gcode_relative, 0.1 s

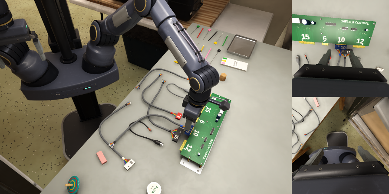R 307 -94 334, 0 0 -100, 0 -100 0, 110. L 554 420 95, 0 0 -100, 63 -77 0, 58. Camera 911 113 739, -62 21 -76, 32 95 0

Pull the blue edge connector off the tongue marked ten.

T2 G91 G1 X0.0 Y0.0 Z-8.0
